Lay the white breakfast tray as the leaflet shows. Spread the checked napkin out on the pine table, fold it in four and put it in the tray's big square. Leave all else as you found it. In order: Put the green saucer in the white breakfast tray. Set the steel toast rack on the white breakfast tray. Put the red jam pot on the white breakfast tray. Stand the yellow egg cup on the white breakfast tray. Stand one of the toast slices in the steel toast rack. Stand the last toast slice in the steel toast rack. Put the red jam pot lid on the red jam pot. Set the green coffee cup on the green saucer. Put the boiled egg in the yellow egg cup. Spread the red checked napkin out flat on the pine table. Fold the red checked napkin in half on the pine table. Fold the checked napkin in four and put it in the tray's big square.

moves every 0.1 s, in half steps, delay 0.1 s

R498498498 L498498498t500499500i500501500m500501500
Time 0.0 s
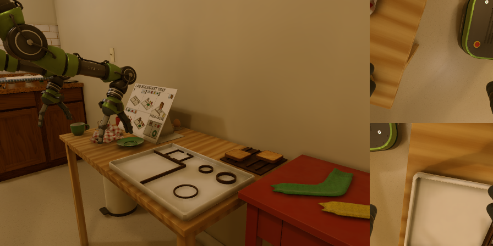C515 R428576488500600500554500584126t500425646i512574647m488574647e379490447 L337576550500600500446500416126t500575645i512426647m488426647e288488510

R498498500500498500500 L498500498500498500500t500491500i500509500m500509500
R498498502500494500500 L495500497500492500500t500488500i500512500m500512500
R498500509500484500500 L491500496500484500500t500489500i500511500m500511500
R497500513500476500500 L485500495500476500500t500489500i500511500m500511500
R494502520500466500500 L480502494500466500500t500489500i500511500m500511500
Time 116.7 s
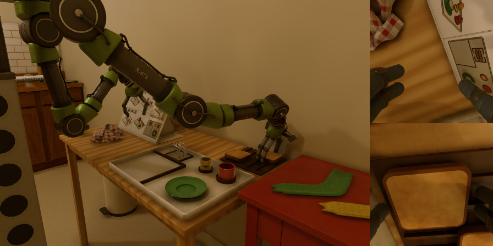C515 R583602494485597517425500434101t500440646i512559647m488558647e498541440 L434572564500600500597500523063t500541645i512460647m488461647e373570509

Rt500504500i500496500m500495500
Rt500504500i500496500m500495500
Rt500504500i500496500m500495500
Rt500504500i500496500m500495500
Rt500505500i500496500m500495500
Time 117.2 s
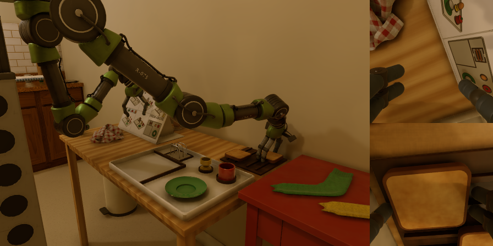C515 R583602494485597517425500434089t500446646i512554647m488551647e498541440 L434572564500600500597500523063t500541645i512460647m488461647e373570509

Rt500505500i500496500m500495500
Rt500499500i500496500m500499500
Ri500496500
Ri500496500
Ri500496500
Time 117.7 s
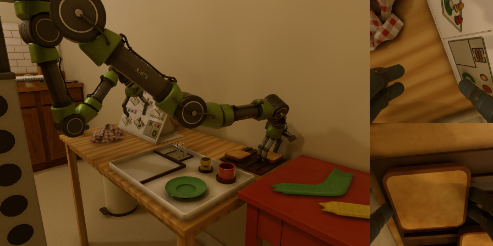C515 R583602494485597517425500434084t500447646i512548647m488549647e498541440 L434572564500600500597500523063t500541645i512460647m488461647e373570509

Rt500502500i500499500m500498500
R498496500t500505500i500499500m500497500
R498490500
R498480500t500505500i500497500m500497500
R498460500i500496500m500496500
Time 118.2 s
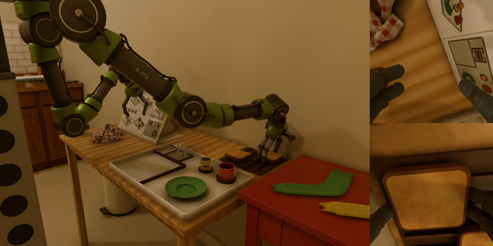C515 R583601494485597517425500434082t500448645i512548647m488548647e498541440 L434572564500600500597500523063t500541645i512460647m488461647e373570509

R498440498
R498424498
R498416498
R498424498
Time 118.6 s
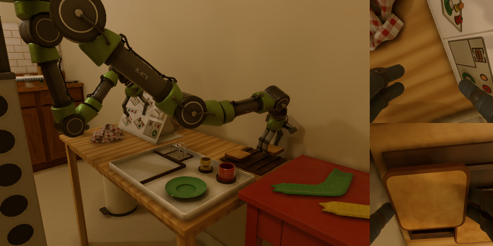C515 R584592494486598517425500434081t500449645i512547647m488547646e498541440 L434572564500600500597500523063t500541645i512460647m488461647e373570509

R498440498
R498462500
hold
R498490500
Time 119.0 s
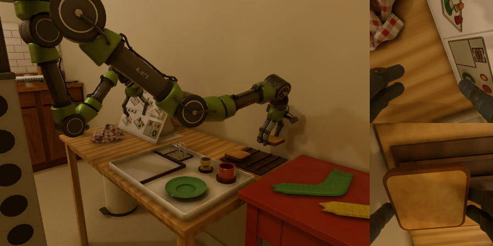C515 R583584494485598517425500434081t500449645i512547647m488547646e499540440 L434572564500600500597500523063t500541645i512460647m488461647e373570509

hold
hold
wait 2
R494498493500498498500
R491496484497494495500
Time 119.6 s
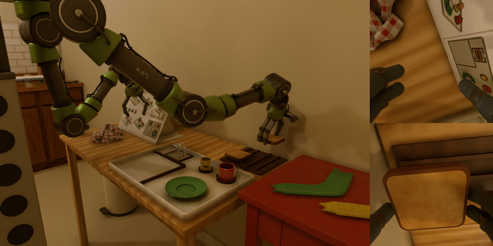C515 R583583494485598517425500434081t500449645i512547647m488547646e499540440 L434572564500600500597500523063t500541645i512460647m488461647e373570509

R482494471490488490500
R475494458485484485500
R466494446479478478500
R462492434476474474500
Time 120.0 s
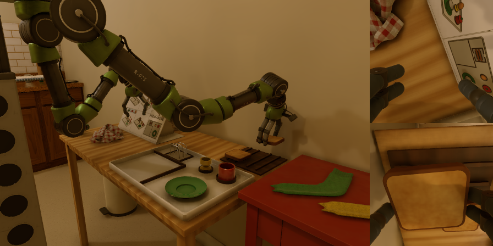C515 R582583490489599512428501430081t500449645i512547647m488547646e496543439 L434572564500600500597500523063t500541645i512460647m488461647e373570509

R457492429476470470500
R457490427475470468500
R456492425477470468500
R456492425477470466500
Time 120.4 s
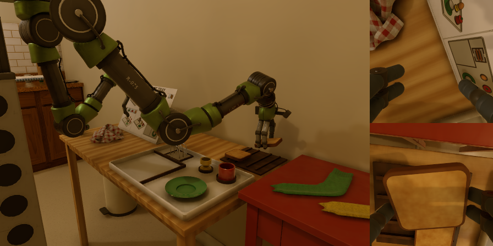C515 R575582478506600497442501419081t500449645i512547647m488547646e487552435 L434572564500600500597500523063t500541645i512460647m488461647e373570509

R456492423479470466500
R456492423481470465500
R456492423483470465500
R456494423485470464500
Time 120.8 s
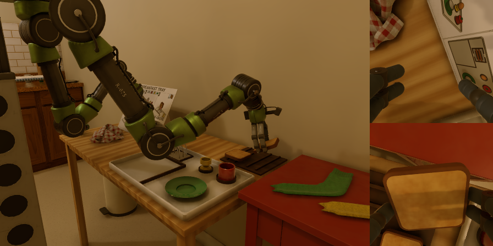C515 R569580466526596488456501410081t500449645i512547647m488547646e474561429 L434572564500600500597500523063t500541645i512460647m488461647e373570509

R456494423486470462500
R456494423486470462500
R456492423488470462500
R458494423490470461500
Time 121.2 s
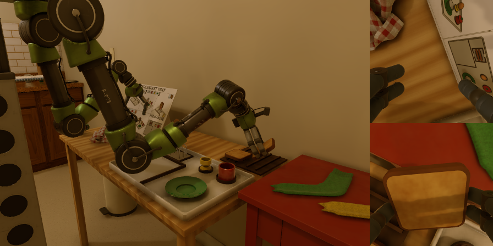C515 R562579454547587487472501404081t500449645i512547647m488547646e459568421 L434572564500600500597500523063t500541645i512460647m488461647e373570509

R457494421492470461500
R457496421494470460500
R457494421496470460500
R457494421498470460500
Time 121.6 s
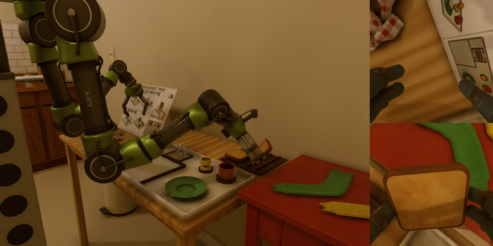C515 R556579441566574493489501401081t500449645i512547647m488547646e441571415 L434572564500600500597500523063t500541645i512460647m488461647e373570509

R457494421500470459500
R457494421500470459500
R457496421502472459500
R459494421504472458500
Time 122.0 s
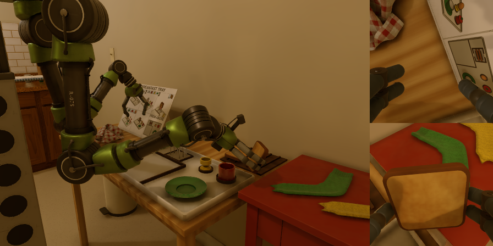C515 R549578429581558506506501400081t500449645i512547647m488547646e424571414 L434572564500600500597500523063t500541645i512460647m488461647e373570510

R459494421506470458500
R462494422508470460500
R465494428508472462500
R468496435507476466500
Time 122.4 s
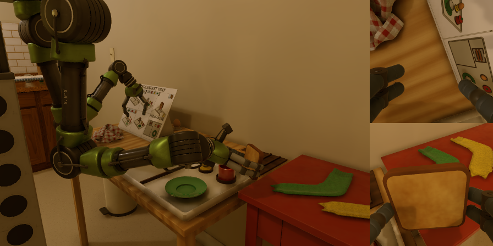C515 R543577417590539522523501403081t500449645i512547647m488547646e418570419 L434572565500600500597500523063t500541645i512460647m488461647e373570510

R475496448507482474500
R482496463504488481500
R489496478
hold
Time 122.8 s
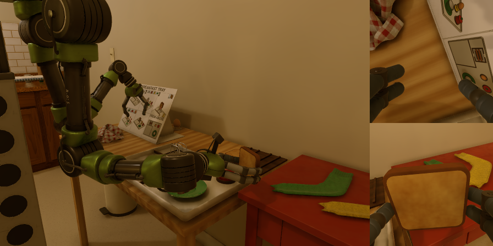C515 R539576410592524532533500406081t500449645i512547647m488547646e421570421 L434572564500600500597500523063t500541645i512460647m488461647e373570510

hold
hold
hold
B500503503
B499512510
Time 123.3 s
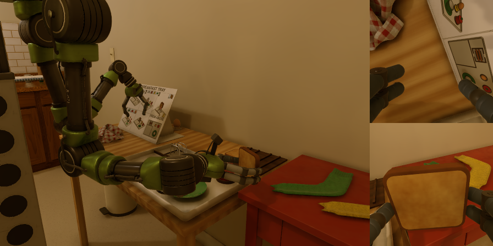C515 R539576409592523532533500406081t500449645i512547647m488547646e422570421 L434572565500600500597500523063t500541645i512460647m488461647e373570510

B498525521
B496538532
B495549542
B494558549
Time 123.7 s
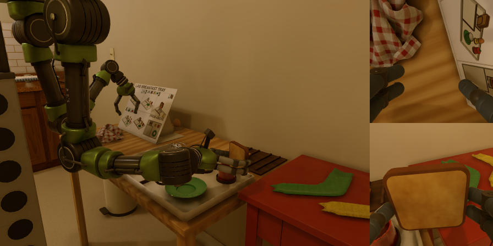C515 R533576428589524539540500408081t500449645i512547647m488547646e416570430 L418572576499600500595501530063t500541645i512460647m488461647e363570515

B493563554
B492565557
B492564556
B493561553
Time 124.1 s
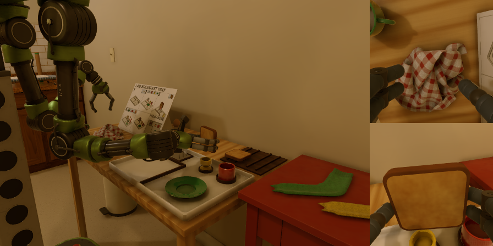C515 R514576470582524552554500416081t500449645i512547647m488547646e399570453 L376572598500600500590500545063t500541645i512460647m488461647e334570529

B494555548
B495547541
R502502498 B496536531
B498523520
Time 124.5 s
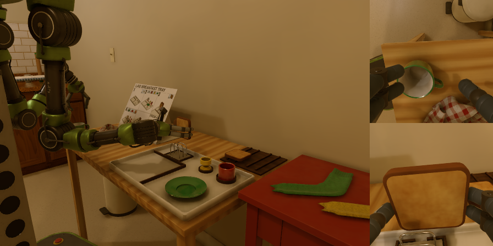C515 R492575502575523562564499423081t500449645i512547647m488547646e381570471 L339572611500600500583500556063t500541645i512460647m488461647e305570537

hold
hold
hold
hold
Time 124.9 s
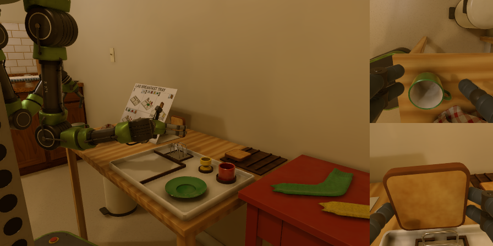C515 R489576507573524564566500425081t500449645i512547647m488547646e376570475 L334572612500600500582500558063t500541645i512460647m488461647e298570538

hold
hold
hold
hold
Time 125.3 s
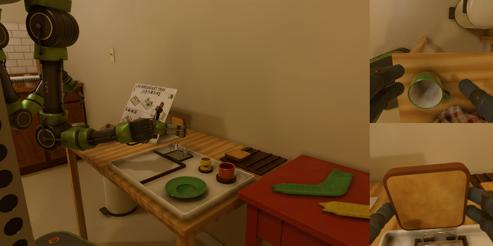C515 R489576507573524564566500425081t500449645i512547647m488547646e376570475 L333572612500600500582500558063t500541645i512460647m488461647e298570538

hold
R503502495
R503502495
R505508493502500500500
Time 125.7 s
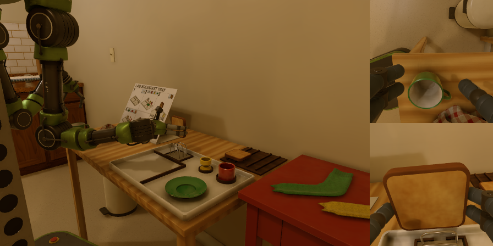C515 R489576507573524564566500425081t500449645i512547647m488547646e376570475 L333572612500600500582500558063t500541645i512460647m488461647e298570538

R505514493
R505520493
R503522495
R501520496
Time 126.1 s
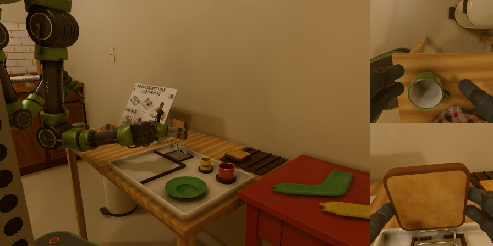C515 R490578506573523565566500425081t500449645i512547647m488547646e377570475 L333572612500600500582500558063t500541645i512460647m488461647e298570538

R500516498
R500510498
hold
hold
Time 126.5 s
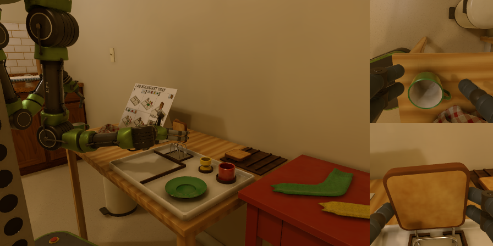C515 R490581506573523565566500425081t500449645i512547647m488547646e377570475 L333572612500600500582500558063t500541645i512460647m488461647e298570538

hold
R500502498502500498500
R500506498501500496500
R500514498
R498520498501500496500
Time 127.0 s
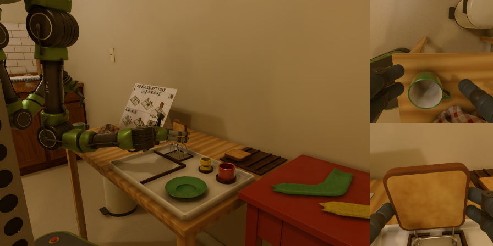C515 R490581506573522565566500425081t500449645i512547647m488547646e377570475 L333572612500600500582500558063t500541645i512460647m488461647e298570538

R498530498
R498538498
R500548498
R500552498
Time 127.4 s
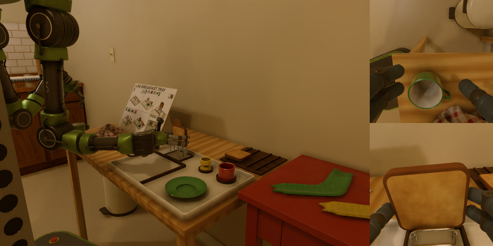C515 R490587506574520565566499425081t500449645i512547647m488547646e377570475 L333572612500600500582500558063t500541645i512460647m488461647e298570538

R500548498
R498542498
R498530498
R500520498
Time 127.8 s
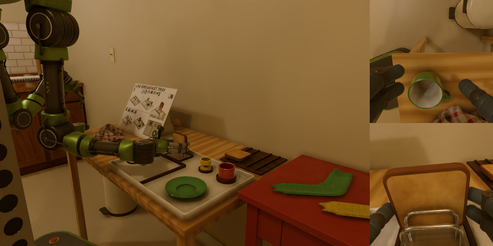C515 R490594506573520565566499425081t500449645i512547647m488547646e377570475 L333572612500600500582500558063t500541645i512460647m488461647e298570538

hold
hold
hold
hold
Ri500498500m500497500
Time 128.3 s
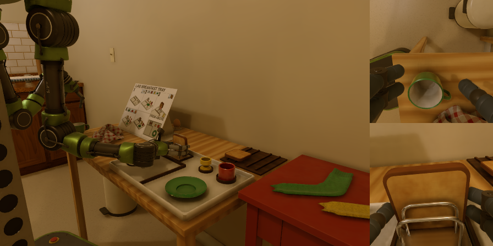C515 R490596506573520565566499425082t500448645i512548647m488548646e378570475 L333572612500600500582500558063t500541645i512460647m488461647e298570538

Rt500501500i500499500m500499500
Rt500499500i500501500m500501500
Rt500498500i500502500m500502500
Rt500496500i500504500m500504500
Rt500495500i500505500m500505500
Rt500490500i500512500m500513500
Rt500492500m500511500
Rt500495500
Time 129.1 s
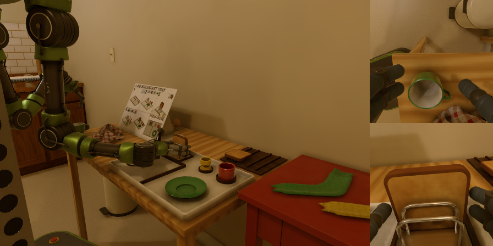C515 R490596506573520565566499425091t500444645i512552647m488552647e378570475 L333572612500600500582500558063t500541645i512460647m488461647e298570538

hold
hold
hold
hold
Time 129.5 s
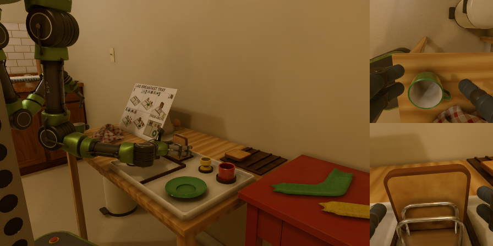C515 R490596506573520565566499425107t500437645i512561647m488561647e378570475 L333572612500600500582500558063t500541645i512460647m488461647e298570538

R498498498
R497498496
R493496493
R485492487
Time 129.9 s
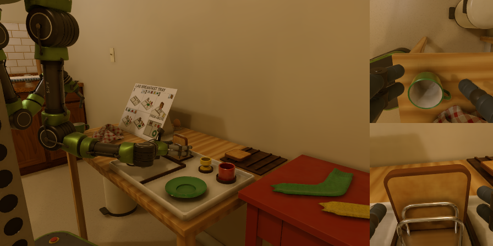C515 R490596506573520565566499425107t500437645i512561647m488561647e378570475 L333572612500600500582500558063t500541645i512460647m488461647e298570538

R475478479
R468462472
R467438466501502504500
R469416468502504508500
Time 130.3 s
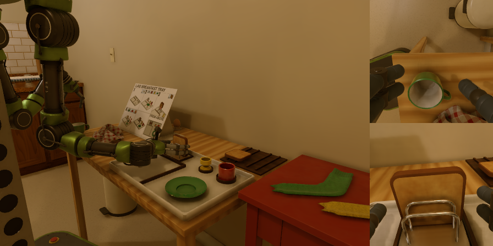C515 R487594503574521565566499425107t500437645i512561647m488561647e375570476 L333572612500600500582500558063t500541645i512460647m488461647e298570538

R483400475503510514500
R501394485502514522500
R522402498502518530500
R542416506501522536500
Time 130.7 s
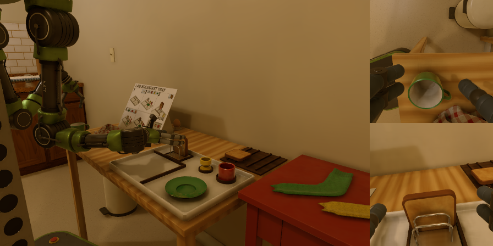C515 R484580499575525562563504422107t500437645i512561647m488561647e372569478 L333572612500600500582500558063t500541645i512460647m488461647e298570538

R556436513502526538500
R566452515504528540500
R575466517504530540500
R581474518504530538500
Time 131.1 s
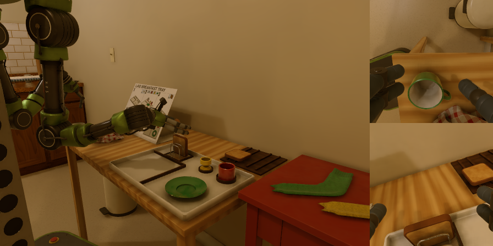C515 R492569500575540552550516415107t500437645i512561647m488561647e377570475 L333572612500600500582500558063t500541645i512460647m488461647e298570538

R589482519504532538500
R594488520504532538500
R600492518504532538500
R603498516505534536500
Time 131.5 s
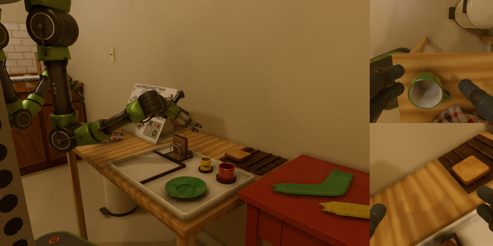C515 R506566503573556540530527409107t500437645i512561647m488561647e391571472 L333572612500600500582500558063t500541645i512460647m488461647e298570538

R606506511505536534500
R607516505506538531500
R608528498508538529500
R606540491510540527500
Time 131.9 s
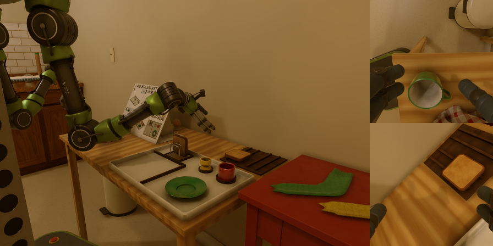C515 R523567504567569529506533406107t500437645i512561647m488561647e408570472 L333572612500600500582500558063t500541645i512460647m488461647e298570538

R600556478509540525500
R589572466511538524500
R575582456511534526500
R560584453512530530500
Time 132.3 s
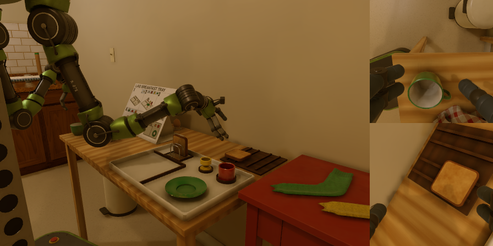C515 R539575502561577519481538409107t500437645i512561647m488561647e420566473 L334572612500600500582500558063t500541645i512460647m488461647e298570538

R542574457511526534500
R529558463510522539500
R520540478509518543500
R514524489507516545500
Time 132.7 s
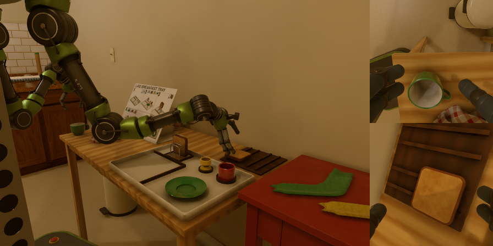C515 R547587495551585516463539416107t500437645i512561647m488561647e428563472 L334572612500600500582500558063t500541645i512460647m488461647e298570538

R512514498506516548500
R511508504504516548500
R512504510503516546500
R513504514501516547500
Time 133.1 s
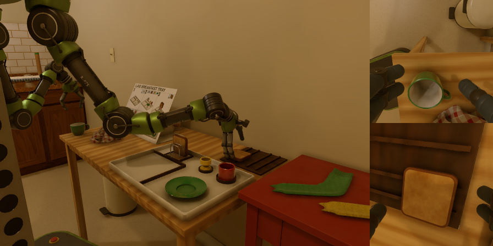C515 R550592494527595517444529422107t500437645i512561647m488561647e439557471 L334572612500600500582500558063t500541645i512460647m488461647e298570538

R513504516501516547500
R514502518501518545500
R513502516501516543500
R511500514501516536500
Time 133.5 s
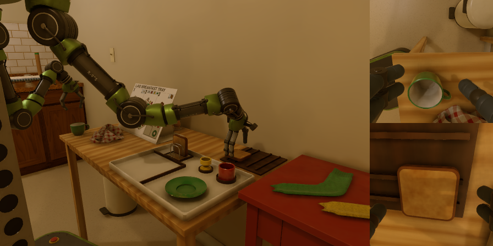C515 R552594496503599517432514428107t500437645i512561647m488561647e452548473 L334572612500600500582500558063t500541645i512460647m488461647e298570538

R508500511502512528500
R504500507500508520500
R501498504
hold
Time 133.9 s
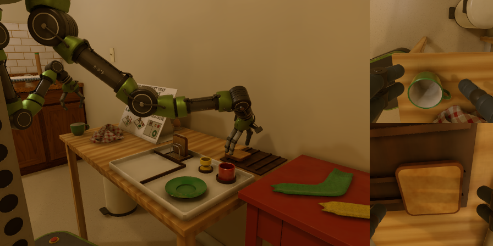C515 R553594498486597518425502434107t500437645i512561647m488561647e461539474 L334572612500600500582500558063t500541645i512460647m488461647e298570538

hold
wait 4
R496496501
hold
hold
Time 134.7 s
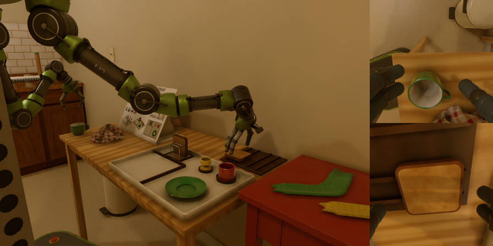C515 R553594498484597518425500434107t500437645i512561647m488561647e462538474 L334572612500600500582500558063t500541645i512460647m488461647e298570538

hold
hold
R498506498
R498516498
R498528498
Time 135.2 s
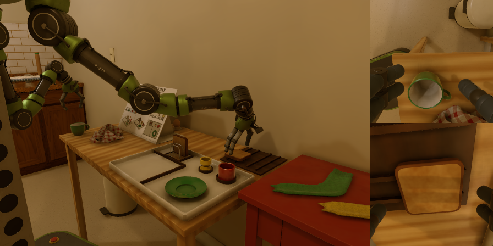C515 R553595499484597518425500434107t500437645i512561647m488561647e462538474 L334572612500600500582500558063t500541645i512460647m488461647e298570538

R495538497502500500500
R495538497
R495532497
R498518498500502500500
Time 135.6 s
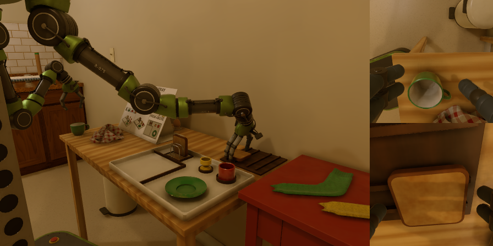C515 R553601498484597518425500434107t500437645i512561647m488561647e462537474 L334572612500600500582500558063t500541645i512460647m488461647e298570538

hold
hold
R496500499500500500500
hold
hold
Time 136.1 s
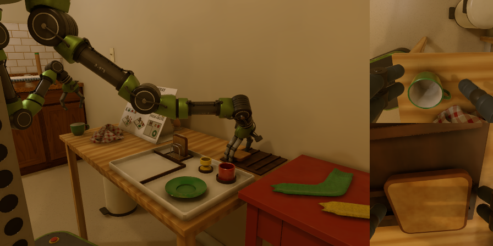C515 R553602498484597518424500435107t500437645i512561647m488561647e463537474 L334572612500600500582500558063t500541645i512460647m488461647e298570538

Rt500505500i500496500m500495500
R498498498500498500500
Rt500505500i500496500m500495500
R498496500t500505500i500496500m500495500
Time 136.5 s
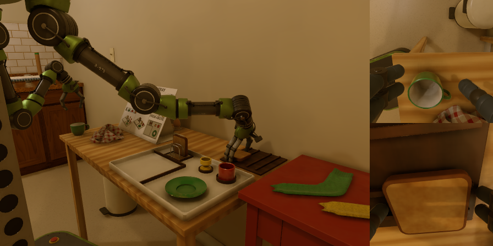C515 R553603498484597518425500434100t500441645i512558647m488558647e463537474 L334572612500600500582500558063t500541645i512460647m488461647e298570538

Rt500505500i500496500m500495500
Rt500505500i500495500m500495500
Rt500505500i500501500m500495500
Rt500505500i500501500m500495500
